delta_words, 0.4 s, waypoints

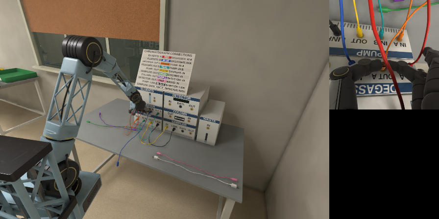R -161 618 1184, 14 79 60, -95 -6 29, 4, tips 0 -16 158, 30 95 176, 0 12 161, -30 96 176. Base. Camera 774, 2 45 89, 100 -4 0

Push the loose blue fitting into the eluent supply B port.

R right 1 away 2 tipaway 0 open 13t500493500i500524486m500508499r500526483 B500500500
